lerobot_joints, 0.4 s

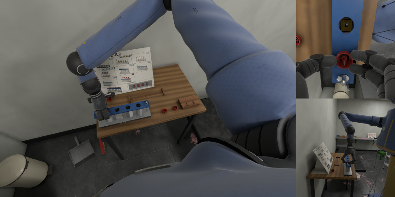R joints 98 13 -115 116 -66 -3 19, 583 55 114, 1 0 -100, -99 14 -1, 24, tips 0 -29 158, 15 19 160, -15 17 160. Torso joints 828. Head -22 53. Camera 125 -32 784, 55 -23 -81, -38 -92 0
{"j1.pos": 98.3, "j2.pos": 13.3, "j3.pos": -114.6, "j4.pos": 116.2, "j5.pos": -66.2, "j6.pos": -3.1, "j7.pos": 18.9, "grip.pos": 16, "thumb_x.pos": 0.0, "thumb_y.pos": -28.6, "thumb_z.pos": 158.4, "index_x.pos": 15.2, "index_y.pos": 18.9, "index_z.pos": 160.0, "middle_x.pos": -15.2, "middle_y.pos": 17.1, "middle_z.pos": 160.0, "t1.pos": 827.7, "pan.pos": -22.4, "tilt.pos": 53.4}

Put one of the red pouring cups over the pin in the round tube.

{"j1.pos": 98.4, "j2.pos": 13.4, "j3.pos": -114.6, "j4.pos": 116.3, "j5.pos": -66.1, "j6.pos": -3.2, "j7.pos": 18.9, "grip.pos": 17, "thumb_x.pos": 0.0, "thumb_y.pos": -30.7, "thumb_z.pos": 158.4, "index_x.pos": 15.2, "index_y.pos": 20.9, "index_z.pos": 160.0, "middle_x.pos": -15.2, "middle_y.pos": 19.1, "middle_z.pos": 160.0, "t1.pos": 827.5, "pan.pos": -22.4, "tilt.pos": 53.4}
